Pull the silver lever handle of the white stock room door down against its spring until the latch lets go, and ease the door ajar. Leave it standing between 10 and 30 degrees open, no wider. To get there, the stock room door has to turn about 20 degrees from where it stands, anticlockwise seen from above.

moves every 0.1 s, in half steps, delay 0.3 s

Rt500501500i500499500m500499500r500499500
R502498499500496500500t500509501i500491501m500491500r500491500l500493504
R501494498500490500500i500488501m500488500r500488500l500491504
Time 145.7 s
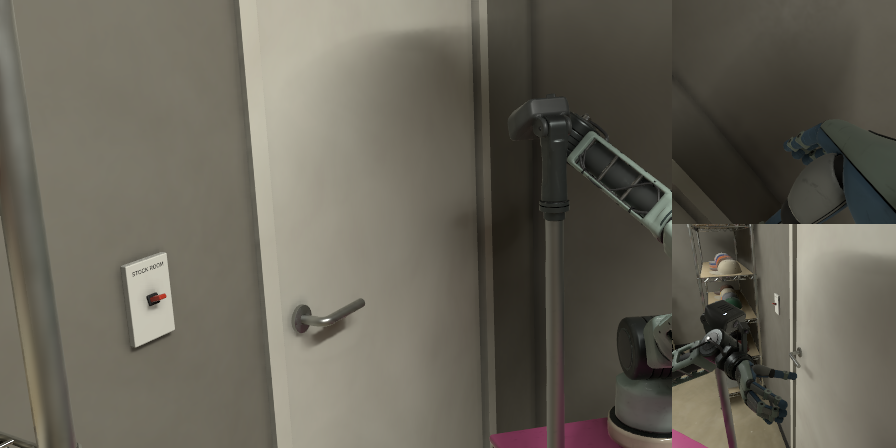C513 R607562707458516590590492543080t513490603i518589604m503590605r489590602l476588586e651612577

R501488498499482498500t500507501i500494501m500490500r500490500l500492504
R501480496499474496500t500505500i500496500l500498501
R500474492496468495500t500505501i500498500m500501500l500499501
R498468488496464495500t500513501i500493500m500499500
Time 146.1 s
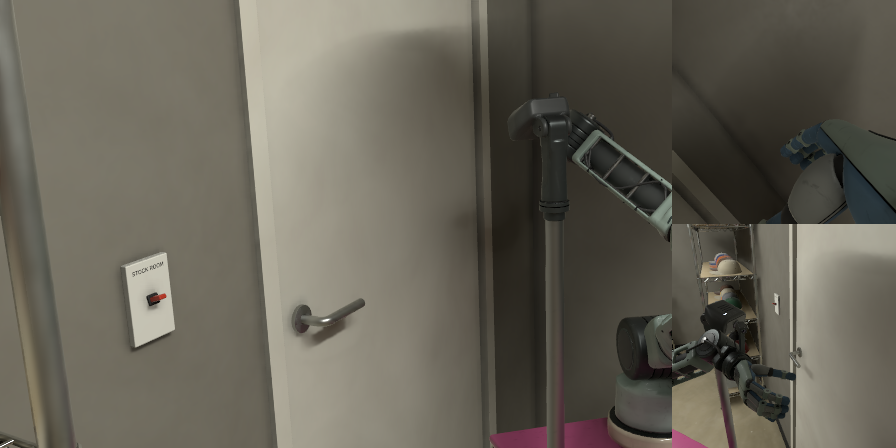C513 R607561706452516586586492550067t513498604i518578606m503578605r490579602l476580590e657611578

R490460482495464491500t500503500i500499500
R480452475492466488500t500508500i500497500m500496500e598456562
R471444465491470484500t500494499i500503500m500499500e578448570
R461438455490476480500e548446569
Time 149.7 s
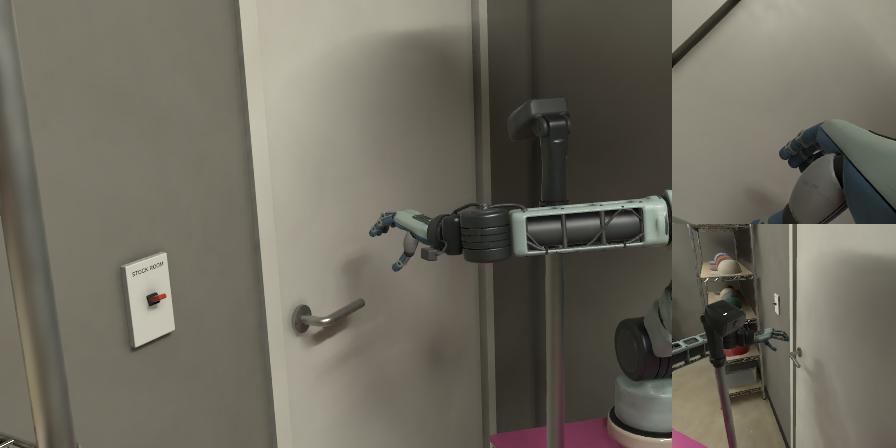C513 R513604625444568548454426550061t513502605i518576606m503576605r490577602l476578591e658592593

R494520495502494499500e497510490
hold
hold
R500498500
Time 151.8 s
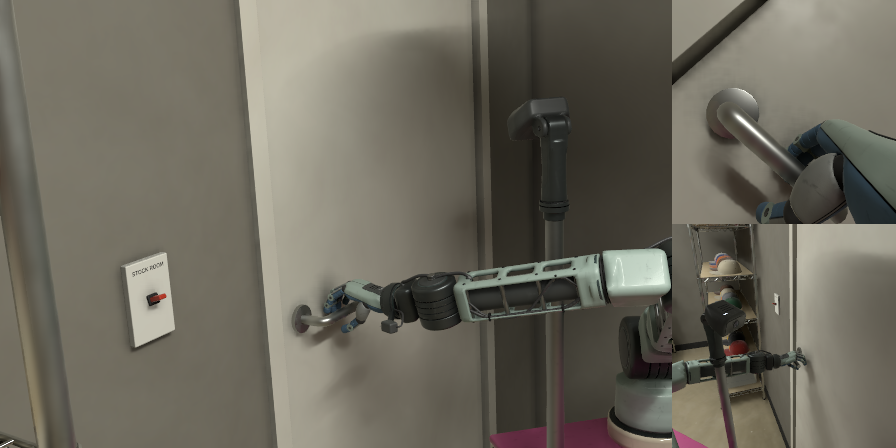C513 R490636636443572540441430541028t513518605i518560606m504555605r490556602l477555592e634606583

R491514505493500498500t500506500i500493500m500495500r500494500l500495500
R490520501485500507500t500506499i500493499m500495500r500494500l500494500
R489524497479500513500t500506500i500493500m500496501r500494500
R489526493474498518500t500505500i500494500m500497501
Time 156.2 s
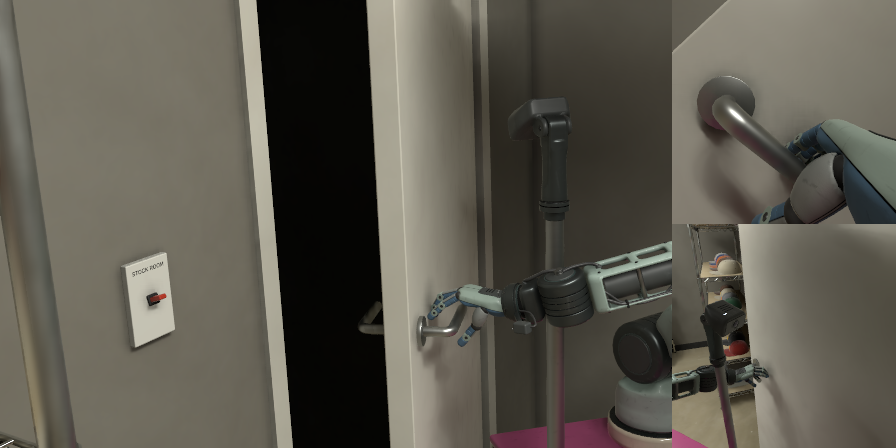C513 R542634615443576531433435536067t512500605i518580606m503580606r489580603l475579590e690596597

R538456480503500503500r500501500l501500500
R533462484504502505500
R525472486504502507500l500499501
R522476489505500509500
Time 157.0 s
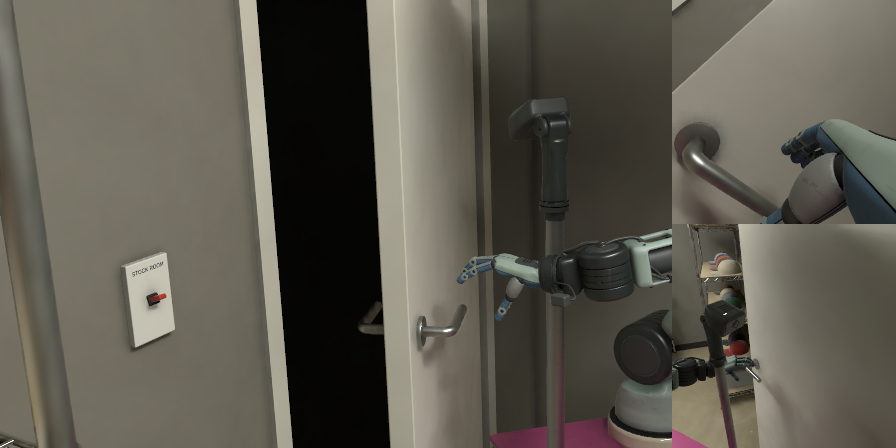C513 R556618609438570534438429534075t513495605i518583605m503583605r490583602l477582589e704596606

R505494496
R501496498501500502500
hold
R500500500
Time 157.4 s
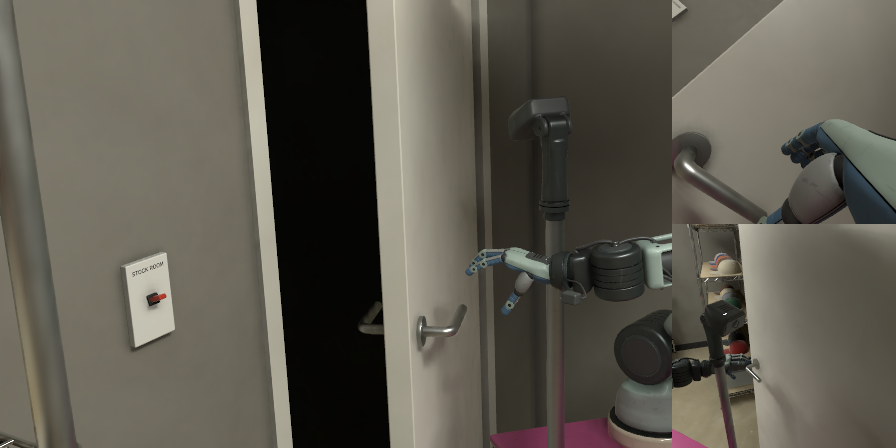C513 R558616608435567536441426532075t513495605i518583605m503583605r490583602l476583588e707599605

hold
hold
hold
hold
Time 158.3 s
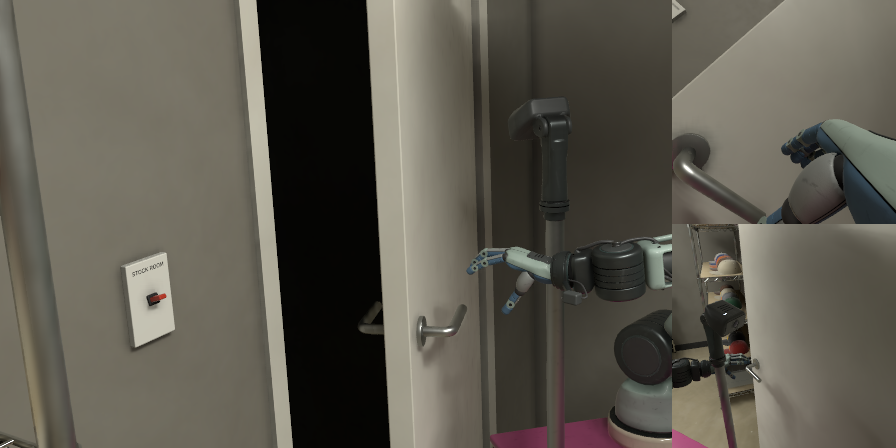C513 R558616608435567536441426532075t513495605i518583605m503583605r490583602l476583588e707599604

done
